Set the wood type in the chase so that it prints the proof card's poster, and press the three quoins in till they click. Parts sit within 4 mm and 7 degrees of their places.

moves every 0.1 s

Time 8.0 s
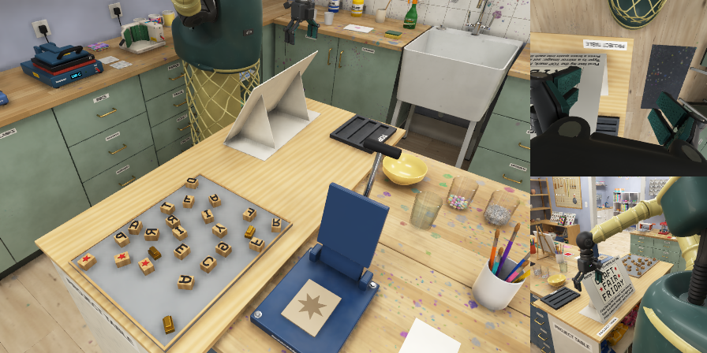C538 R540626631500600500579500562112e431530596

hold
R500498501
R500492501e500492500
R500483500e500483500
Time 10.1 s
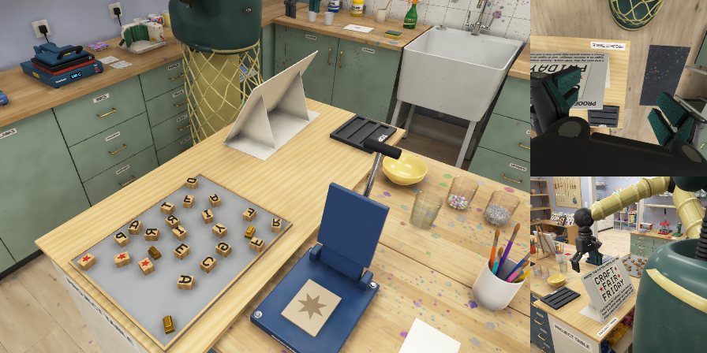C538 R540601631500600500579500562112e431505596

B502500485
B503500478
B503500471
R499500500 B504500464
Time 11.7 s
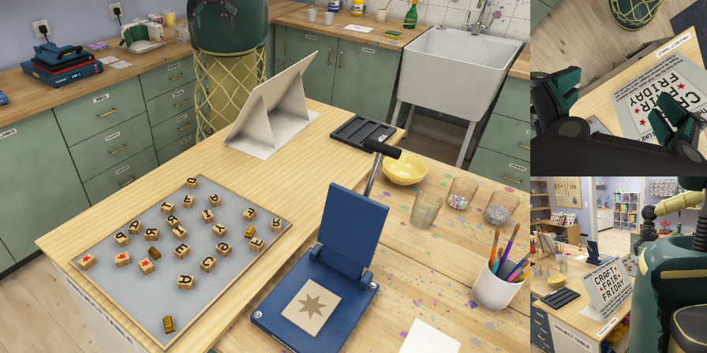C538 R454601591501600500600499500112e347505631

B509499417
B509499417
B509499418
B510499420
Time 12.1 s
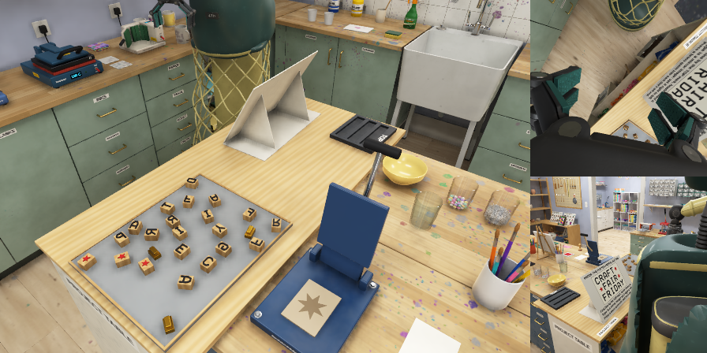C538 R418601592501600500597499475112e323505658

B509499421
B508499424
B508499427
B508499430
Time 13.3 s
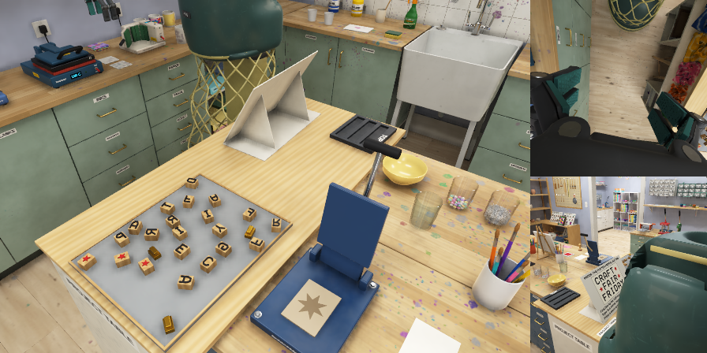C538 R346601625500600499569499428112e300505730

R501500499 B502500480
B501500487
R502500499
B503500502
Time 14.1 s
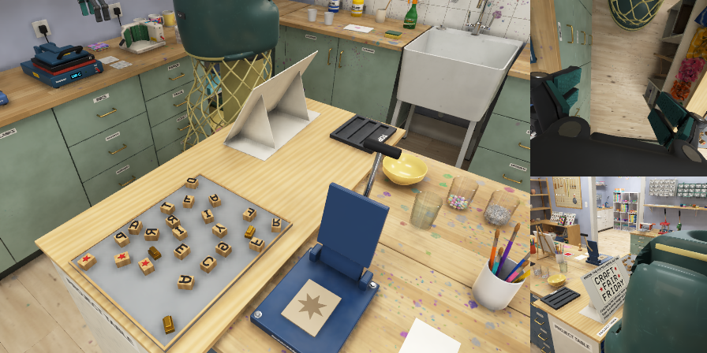C538 R341601618500600499570499428112e294505722

B542502548
B549502553
R500501498 B554503557
B558503563
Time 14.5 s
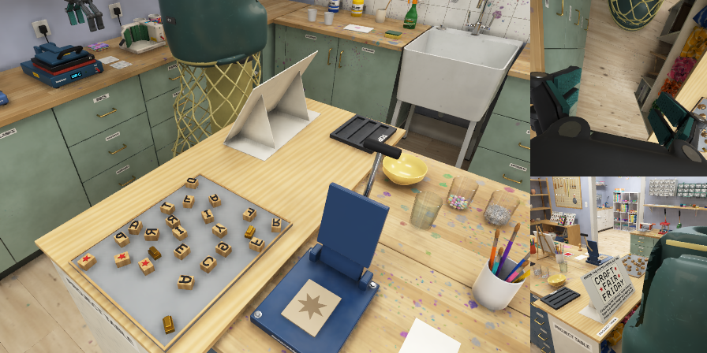C538 R345601587500600499580499441112e282505682

B562504565
B564504568
R502500498 B565504567
B565504567
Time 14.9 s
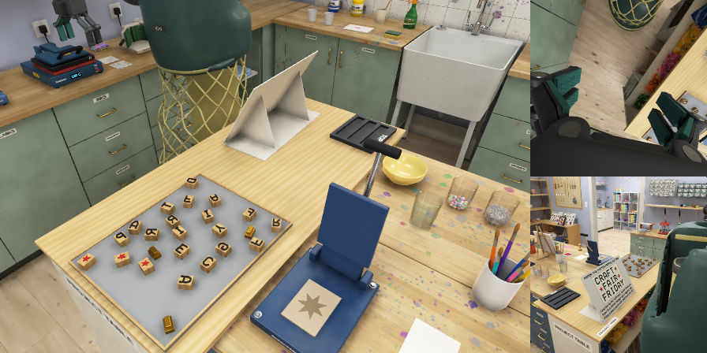C538 R355601548500600500591499458112e274505628

B563504565
B559504562
B555503558
B551503552
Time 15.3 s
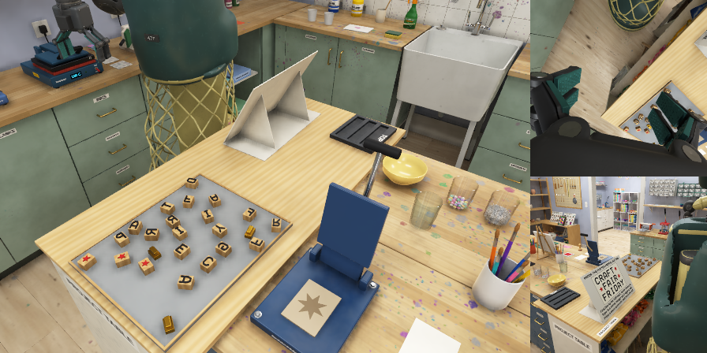C538 R373601513500600500597500476112e278505577

B545502546
B538502538
B531502532
R500499503 B522501522
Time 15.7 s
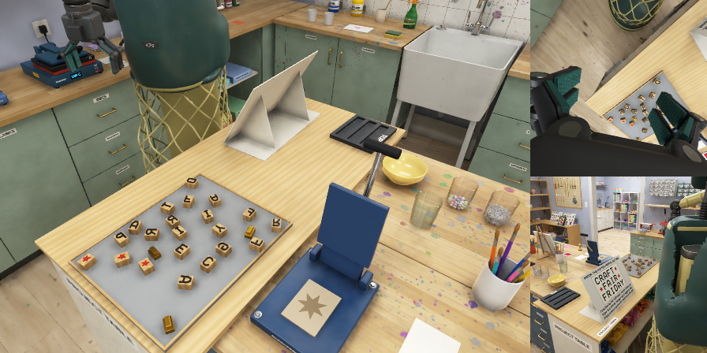C538 R388601493500600500599500489112e285505544

B513501512
R498498504 B505501506
B501501506
B500501514
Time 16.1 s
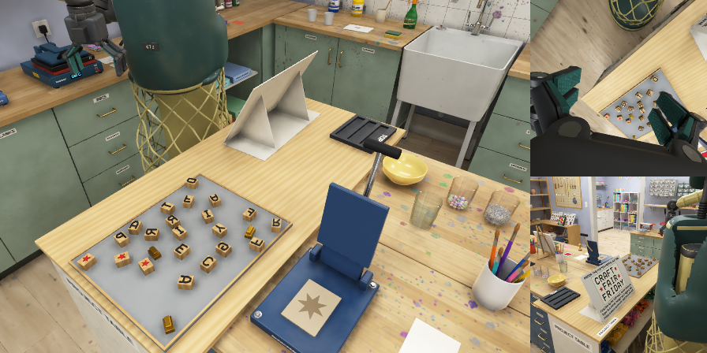C538 R391601490501600500600499492112e287505538

B499501524
R503501498 B499501533
B500501542
B500501549
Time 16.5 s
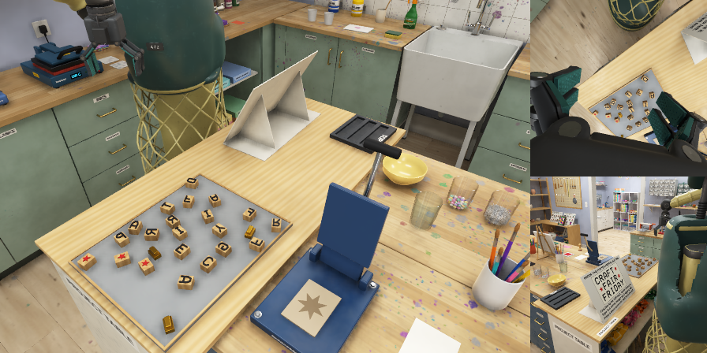C538 R402601489501600500600499500112e297505527

R501500500 B499501556
B499501563
R502500501 B500501569
B500501573
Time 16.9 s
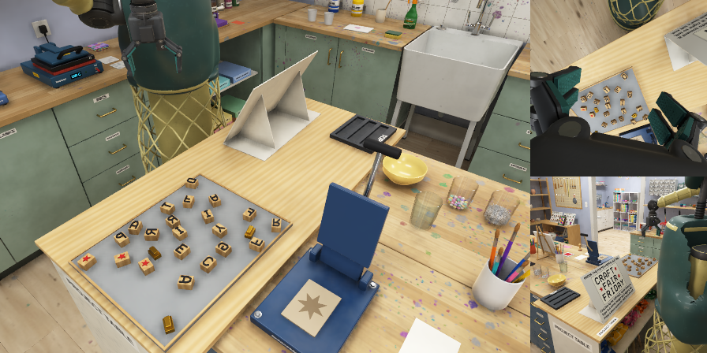C538 R432601492501600500598499520112e319505508

B500501576
B499501578
B499501580
B500501581
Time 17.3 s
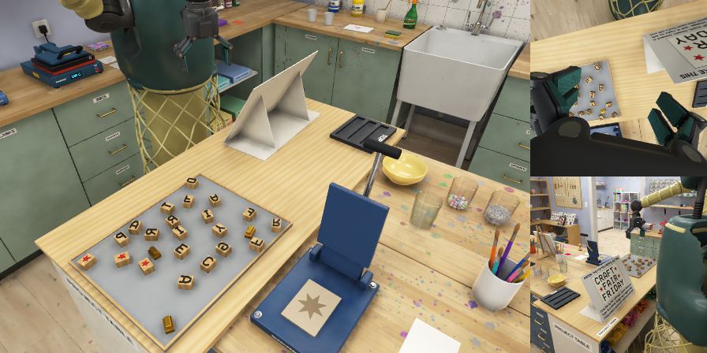C538 R464601503500600500590500543112e351505492

B500501579
B499501576
B499501573
B499501569
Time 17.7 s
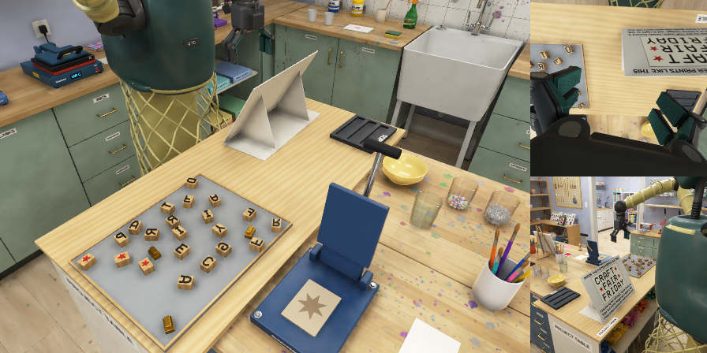C538 R493601520500600500578500563112e385505483

B499501564
B499501558
R500500500 B500501551
B500501543
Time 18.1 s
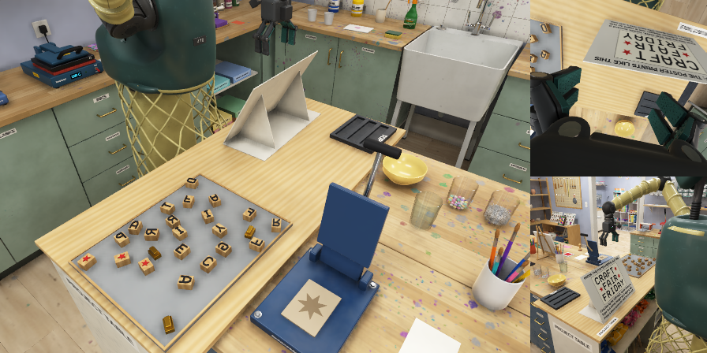C538 R512601538500600500565500576112e413505482

B499501534
R499500499 B499501525
B499501516
R499499499 B499501507
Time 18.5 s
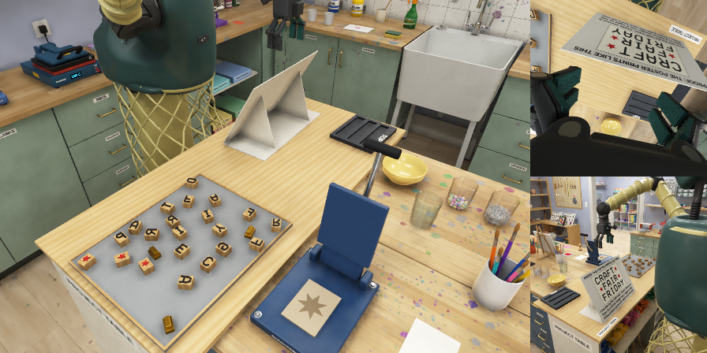C538 R519601547500600500559500581112e424505483

hold
hold
hold
hold
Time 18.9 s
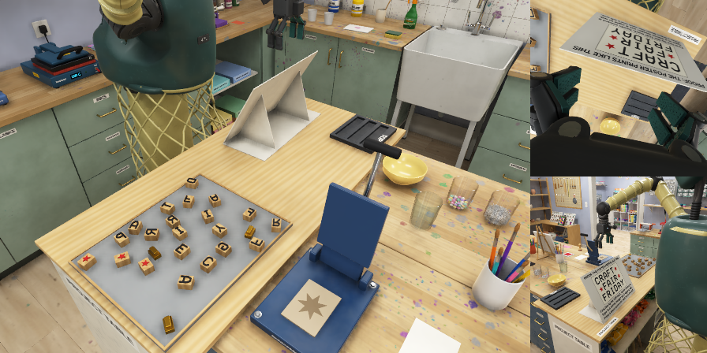C538 R519601547500600500558500581112e425505483

R500500499500501500460 B500500500
R499501497499502500460
R499504490499505500460
R498507481500510500460
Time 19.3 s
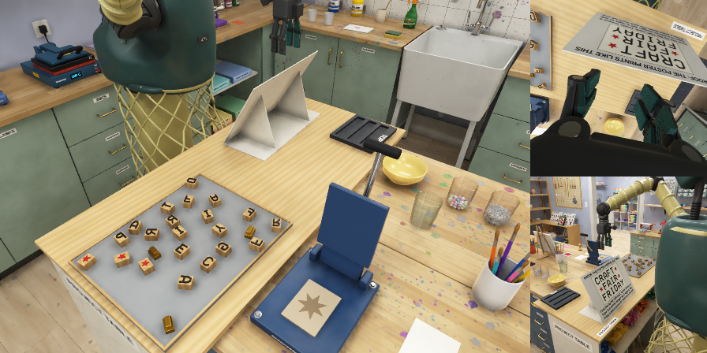C538 R519602544500600500563500577064e424505483

R495512468500518500478
R493517456500524500500
R491520448500528500500
R490522443500532500500e476506488
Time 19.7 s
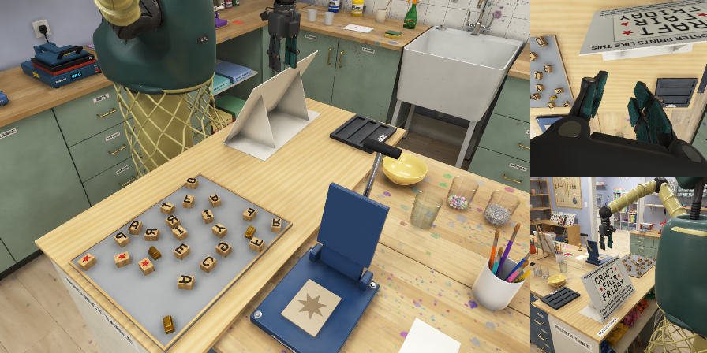C538 R515610524500600500588500548045e415508477

R490523442499533500500
R489523442499533500500
R488524442499533500500
R487525442499533500500
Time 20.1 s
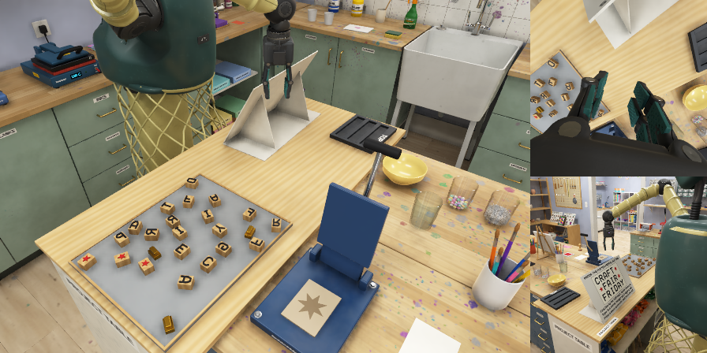C538 R510621498500600500600500499045e405512472

R487525442499533500500e483508492
R486525443499532500500e486508493
R485525444499532500500e487509492
R484525444499533500500
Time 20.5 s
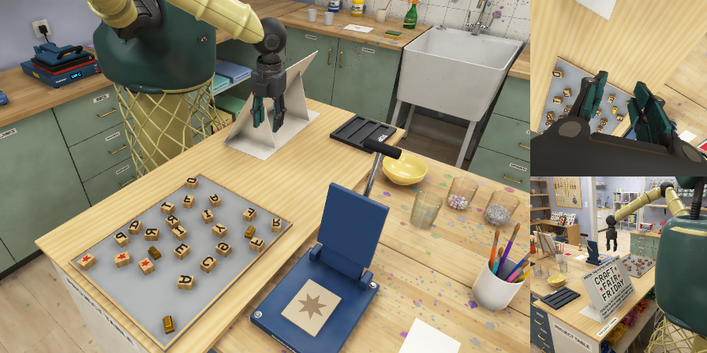C538 R503632473500600501587500451045e398517468

R483526443499533500500
R483526444499533500500
R482527445499533500500
R481527446499533500500e497511494
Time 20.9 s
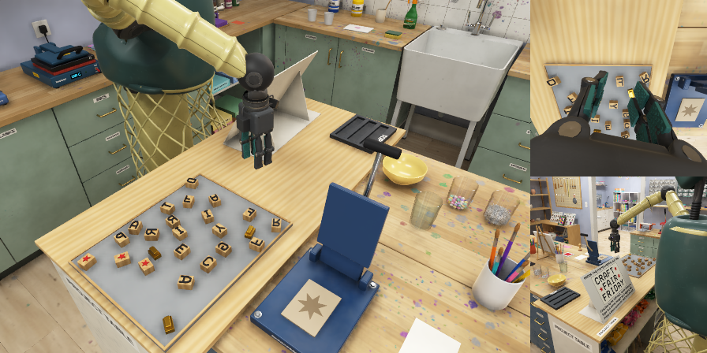C538 R495644448500600501553501415045e393523463

R480527446499533500500
R479527447499533500500
R477528447499532500500
R476529448499532500500
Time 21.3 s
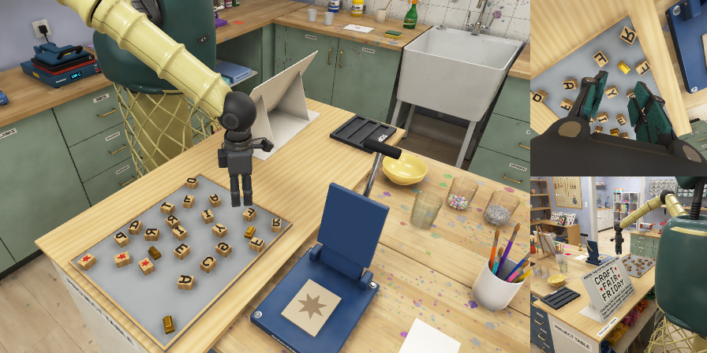C538 R485657424500600501505501400045e392530460

R475529449499533501500e503516493
R475528451499532500500e505516493
R478525457498528500500e504516493
R480521465498524500500e503515494
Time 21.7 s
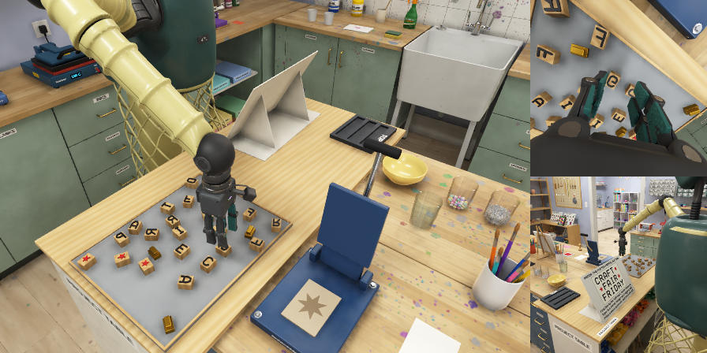C538 R475668406500600501465501406045e392538456

R485516474499519500500
R489511481499513500500
R493507488499508500500
R496504494499505500500
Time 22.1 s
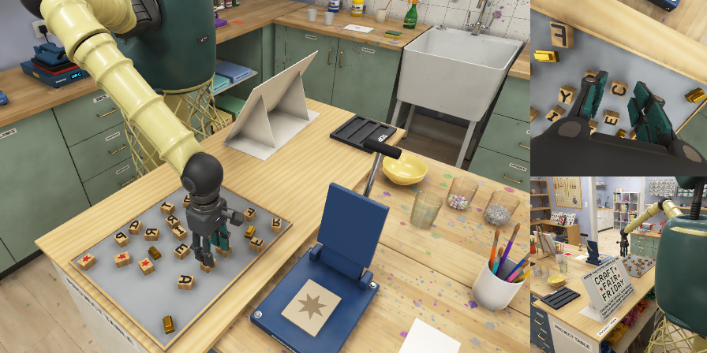C538 R469674396500600500444500417045e393543454

R498501497
hold
hold
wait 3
R501499502
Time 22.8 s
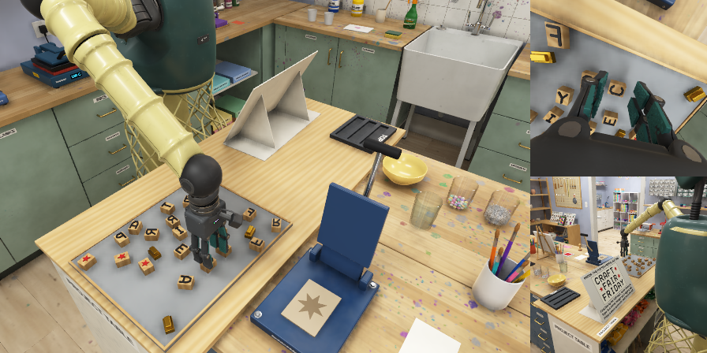C538 R469674396500600500444500417045e393543454

hold
hold
hold
R500510501
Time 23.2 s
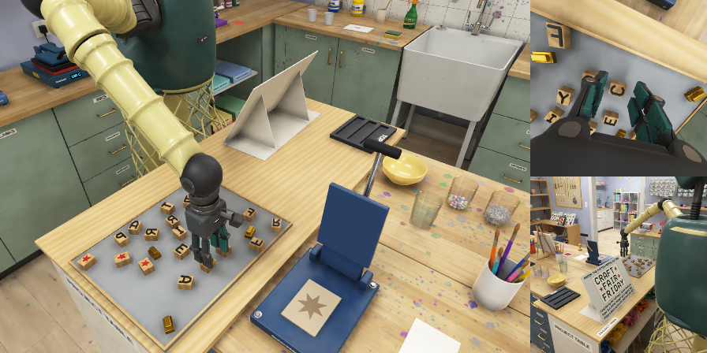C538 R469674396500600500444500417045e393543454

R499520502500499500500
R499521502
R500515501
R500509501
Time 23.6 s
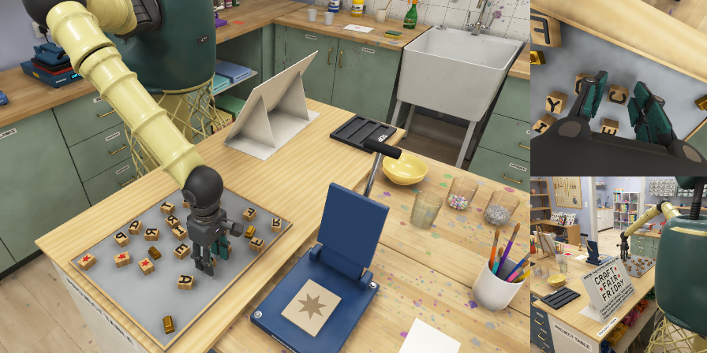C538 R468683396500600500444500417045e395548453

R501504501500500500478
hold
hold
R500500500
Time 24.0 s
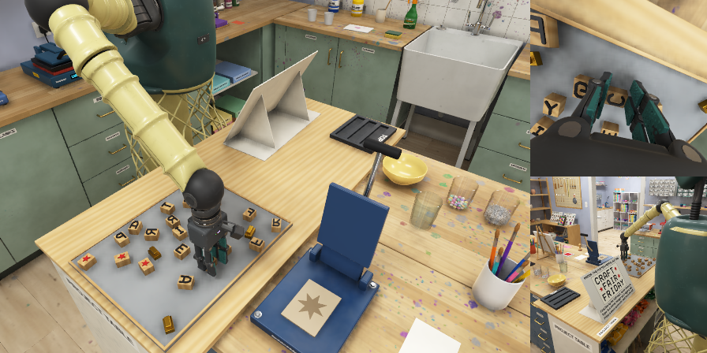C538 R469684396500600500444500417032e396549453

R500498500
R500489501
R500479501e495486504
R500474502e495484505
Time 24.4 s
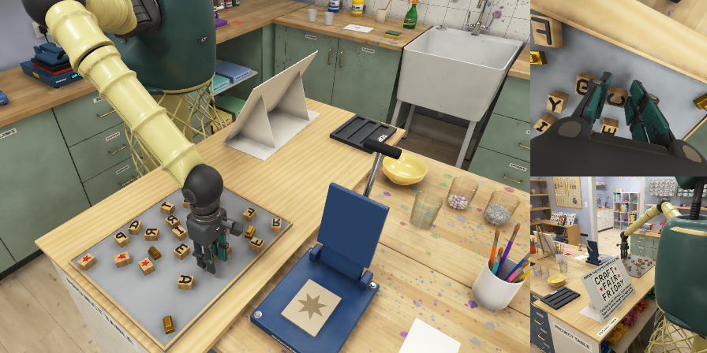C538 R469681396500600500444500417032e394546453

R503474505500499500500e495485505
R508479510500497500500
R515485516500495500500
R524492526500492501500
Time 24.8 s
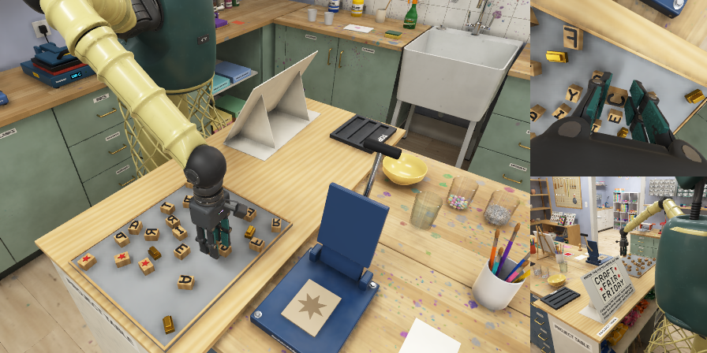C538 R472671400501600500448500415032e393540456

R532497536500489501500
R539499545500487500500e527490507
R543499548500485500500e531491508
R544499549500485500500e532492509
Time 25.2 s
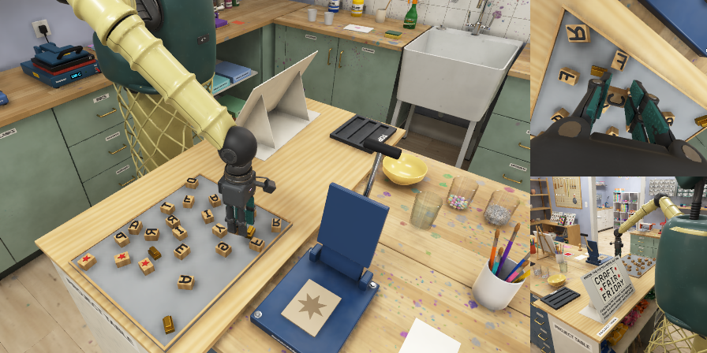C538 R489670418499600499466499406032e405536459

R544499550501485500500e532495509
R544499550501485499500e533496510
R544499549501485499500e534497511
R544500550500485500500
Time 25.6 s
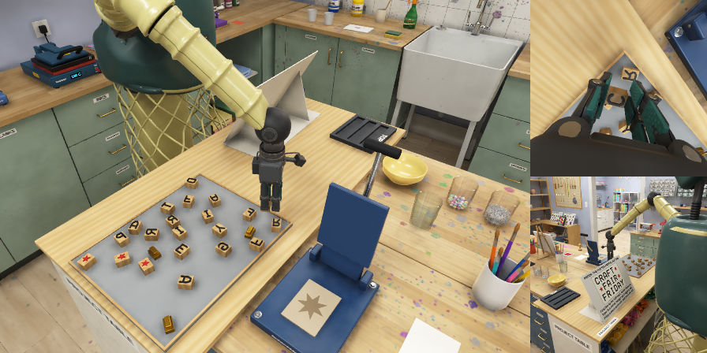C538 R508670440500600500488500401032e420533463

R544500549500485500500
R543499549500485499500
R543499549501486499500e536501516
R543499549501486500500
